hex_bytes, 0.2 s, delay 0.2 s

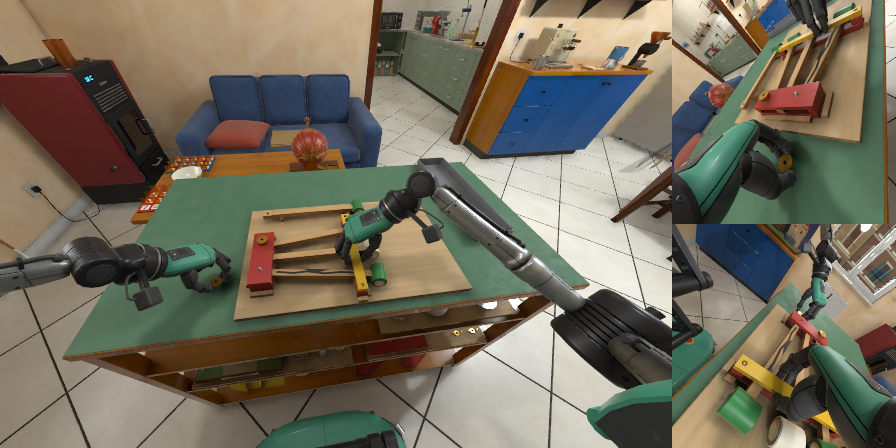R 57 431 318, -5 100 -1, -99 -5 -15, 18, tips 15 32 124, 23 64 125, 6 64 125, -10 43 56, -22 42 51. L -271 469 271, 2 100 2, -60 3 -80, 21, tips 14 -30 124, 24 -65 125, 6 -67 125, -10 -43 56, -22 -42 51. Base. Head -8 37. Camera 483, 1 71 71, 100 -2 0

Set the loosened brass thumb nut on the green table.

800800800800800800F7F80080080080080080080080080080080080080080080080080080080080080097180185180A8017EC7FE8007EA8008038168567FB80C826800800800800800
